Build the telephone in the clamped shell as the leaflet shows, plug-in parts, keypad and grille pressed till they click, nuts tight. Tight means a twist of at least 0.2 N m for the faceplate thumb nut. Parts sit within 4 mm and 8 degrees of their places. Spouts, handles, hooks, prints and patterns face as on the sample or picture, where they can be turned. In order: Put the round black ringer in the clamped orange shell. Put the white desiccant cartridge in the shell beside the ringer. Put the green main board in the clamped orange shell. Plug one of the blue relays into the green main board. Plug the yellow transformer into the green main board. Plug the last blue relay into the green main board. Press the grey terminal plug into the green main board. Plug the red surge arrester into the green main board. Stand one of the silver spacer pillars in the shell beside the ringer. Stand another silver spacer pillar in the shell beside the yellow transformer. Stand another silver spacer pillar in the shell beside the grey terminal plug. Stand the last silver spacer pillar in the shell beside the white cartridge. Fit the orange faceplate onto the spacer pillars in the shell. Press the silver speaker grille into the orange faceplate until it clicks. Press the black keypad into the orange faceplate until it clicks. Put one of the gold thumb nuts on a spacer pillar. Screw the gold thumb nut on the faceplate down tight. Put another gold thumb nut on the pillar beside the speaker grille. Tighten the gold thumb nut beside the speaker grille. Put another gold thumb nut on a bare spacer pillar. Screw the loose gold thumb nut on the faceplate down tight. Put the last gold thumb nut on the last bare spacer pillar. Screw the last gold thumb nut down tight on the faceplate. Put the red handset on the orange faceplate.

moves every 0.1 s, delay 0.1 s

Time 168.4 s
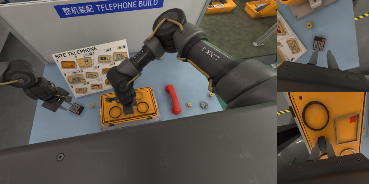C563 R484669302501600500481500598022e524568335 L398663305500600500459500409028e355558281

hold
R500501500501501500500
R500503500
R500506501
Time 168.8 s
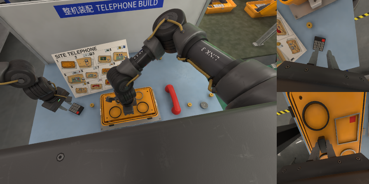C563 R484670302501600501482500598022e524568335 L398663305500600500459500409028e355558281

R500508501
R500509500
R500508499
R501507500
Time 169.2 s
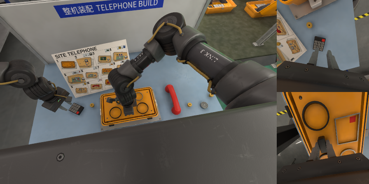C563 R484673302500600500482500598022e525571334 L398663305500600500459500409028e355558281

R500504500
R500502500
hold
hold
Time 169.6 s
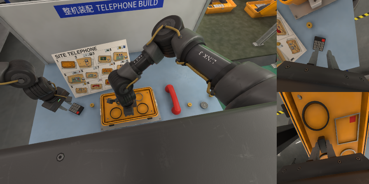C563 R484675302501600500482500598022e524573333 L399663305500600500459500409028e355558281

R500500500500500501540
R500500500500500501540
R500500500500500501540
R500500500500500501540
R500500500500500500527
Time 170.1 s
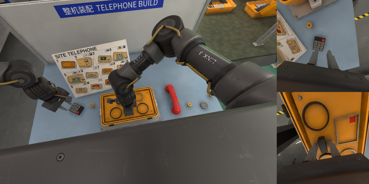C563 R484675302501600500482500598052e524573334 L398663305500600500459500409028e355558281

hold
R500500500
hold
hold
R502492500
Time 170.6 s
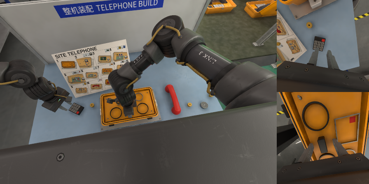C563 R484675302501600500482500598064e524573334 L398663305500600500459500409028e355558281

R506485500500502500500
R522484502500511500500
R541489504500521500500e536492515
R559494507500529500500e553497517
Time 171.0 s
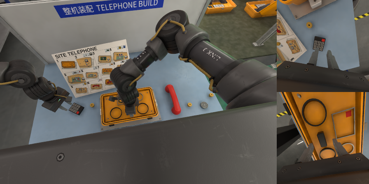C563 R489670303501600501491500600064e527570335 L399663305500600500459500409028e355558281

R569498508499533500500e564499515
R573500509499535500500
R573500508500535500500
R572500508500535500500
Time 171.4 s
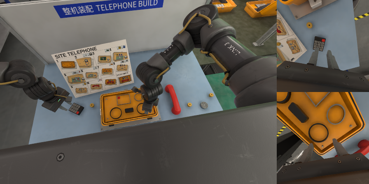C563 R514669306501600500534500594064e550569341 L398663305500600500459500409028e355558281

R572500508500535500500
R571500508500535500500e594504481
R571501508500535500500
R573501508500535500500
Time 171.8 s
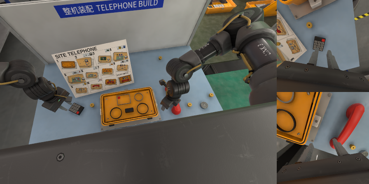C563 R542669309500600499573500568064e584570339 L399663305500600500459500409028e355558281

R573500508500535500500
R572500508500536500500
R571500509500536500500e575490440
R572502509500535500500
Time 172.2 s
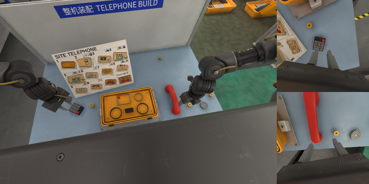C563 R573670313500600499598501522064e625566316 L398663305500600500459500409028e355558281

R572504509500535500500
R568510509501533500500
R559517507501529499500
R543525505500520499500
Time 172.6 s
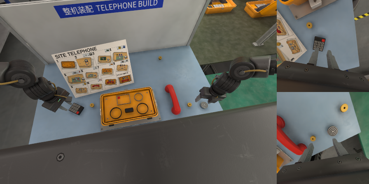C563 R599673316499600500597500478064e642563296 L398663305500600500459500409028e355558281

R526528504500513500500
R512525503
R504518501
R501510500
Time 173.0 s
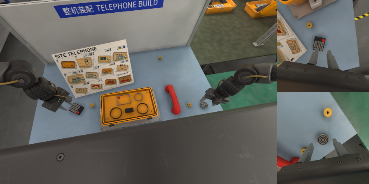C563 R606682317499600500594501466064e642566294 L398663305500600500459500409028e355558281

hold
hold
hold
hold
hold
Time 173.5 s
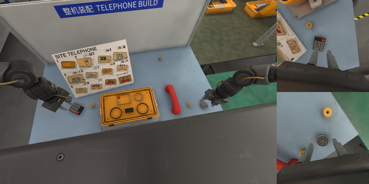C563 R606684317499600500594500467064e642567295 L398663305500600500459500409028e355558281

hold
hold
R499500501
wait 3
R500504498500501499500
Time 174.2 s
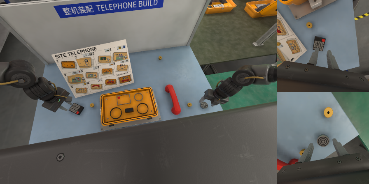C563 R606684317499600500594500467064e642567295 L398663305500600500459500409028e355558281

R499508498
R499514498
R499517499e493509508
R499515499e494507507
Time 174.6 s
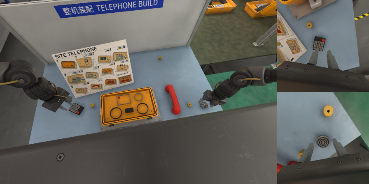C563 R606688317500600500594500466064e640570297 L398663305500600500459500409028e355558281

R500510499e496504505
R500505499
hold
hold
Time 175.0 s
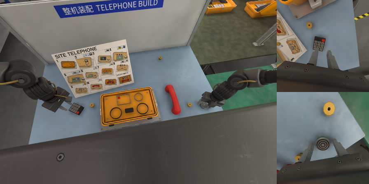C563 R606691317500600500594500466064e639571298 L398663305500600500459500409028e355558281

hold
R500500500500500500472
hold
hold
hold
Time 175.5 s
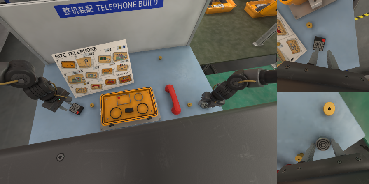C563 R606691317500600500594500466047e639571298 L398663305500600500459500409028e355558281

hold
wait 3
R499491500
R497481500
R490467501
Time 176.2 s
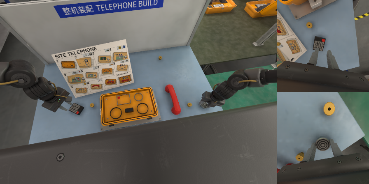C563 R605689317500600500594500466046e639571298 L398663305500600500459500409028e355558281

R479458501
R462455502
R447460504
R435469505e468497546
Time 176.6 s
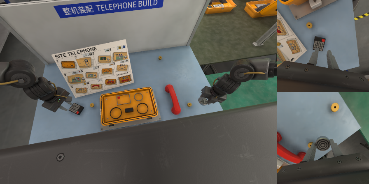C563 R593672318500600501594500466046e638564301 L398663305500600500459500409028e355558282

R430478506e453501556
R428486506e445504558
R427491505e436506556
R426495504e428507552
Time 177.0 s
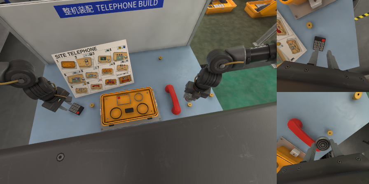C563 R565666320500600500594500466046e618566322 L398663305500600500459500409028e355558281

R427497505
R427499506
R426500506
R427500506
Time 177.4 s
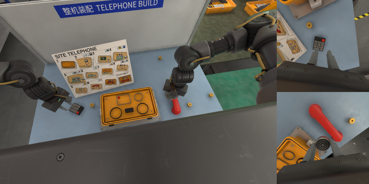C563 R537665322500600500594500466046e589569337 L398663305500600500459500409028e355558281

R428500505e425504515
R431500504e430502509
R435500505e436502504
R446502504e448502500
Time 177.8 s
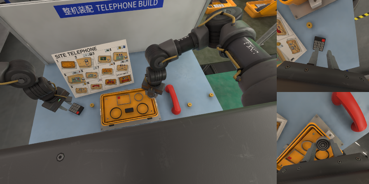C563 R510665324501600500594499466046e562570341 L399663305500600500459500409028e355558281

R457504503501499501500e460503498
R473507502e475506497
R488510502
R497509501
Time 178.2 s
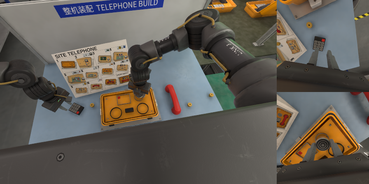C563 R498667325500600501594500467046e551571341 L399663305500600500459500409028e355558281

R500506500
R500503500500500500500
hold
hold
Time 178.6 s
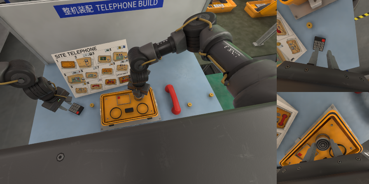C563 R498669325500600501594500467046e550573340 L398663305500600500459500409028e355558281

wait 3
R501499500
R501499499
hold
hold
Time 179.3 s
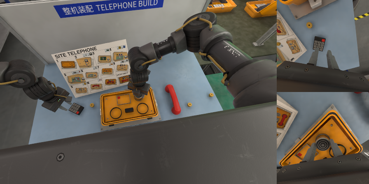C563 R498669325500600501594500467046e550573340 L398663305500600500459500409028e355558281

hold
R500501500
R500503500
R500506499
R500507499499500500500
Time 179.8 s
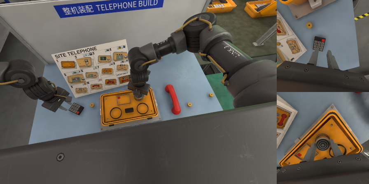C563 R498670325500600501594500467046e550574340 L398663305500600500459500409028e355558281

R500507500
R500506500
R500508500
R500509500
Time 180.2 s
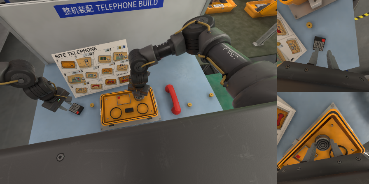C563 R498673325500600500594500467046e550576340 L398663305500600500459500409028e355558281

R500509500
R501508500
hold
R501507500
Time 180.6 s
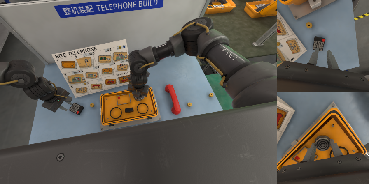C563 R498674325500600500594500466046e550577340 L398663305500600500459500409028e355558282

R501504500500500500500
R501501500
hold
hold
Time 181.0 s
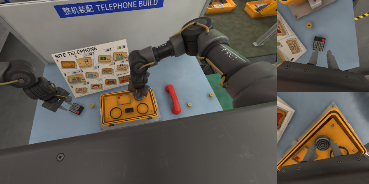C563 R498674325500600500594500466046e550577339 L399663305500600500459500409028e355558281

hold
R501501500500500500516
hold
hold
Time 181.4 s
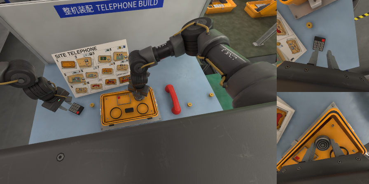C563 R498674325500600500594499466057e550577339 L398663305500600500459500409028e355558281

hold
hold
hold
R499492500 L498504504500500500540
R501485500 L496510510500500500540
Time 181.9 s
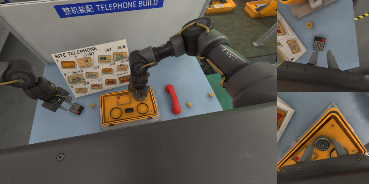C563 R498674325500600500594500467062e550577339 L398663306500600500459500409028e355558281

R510477501500499500500 L495523513500500500540
R523475502500497500500 L495534513500499500540
R541479504500494500500 L497538509500499500531
R556487506500491500500 L499535505
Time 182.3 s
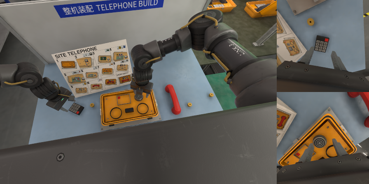C563 R506665326500600500595500470062e559570341 L397675310500600499460500408072e358565284

R565494506500490500500e564486499 L500526502
R565497506500490500500 L500516500
R560499506500491500500 L500507500
R554500505500492500500 L500503499
